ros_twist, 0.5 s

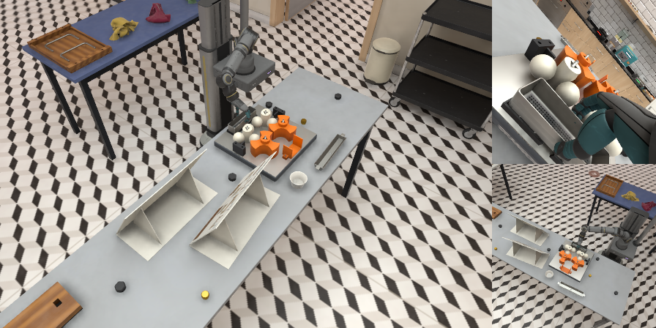R 396 -426 86, -1 -1 -100, 100 2 -1, 41, tips 13 10 105, 20 64 105, 6 64 105. Base. Camera 1278 -1524 1334, -41 52 -75, 78 62 1

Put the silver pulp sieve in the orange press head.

twist: {linear: {x: 0.001, y: 0.000, z: -0.019}, angular: {x: 0.00, y: 0.00, z: 0.00}}
gripper: {position: 0.026}
thumb: {thumb_x: 0.000, thumb_y: 0.000, thumb_z: 0.000}
index: {index_x: 0.000, index_y: 0.000, index_z: 0.000}
middle: {middle_x: 0.000, middle_y: 0.000, middle_z: 0.000}
cmd_vel: {linear: {x: 0.000, y: 0.000}, angular: {z: 0.000}}
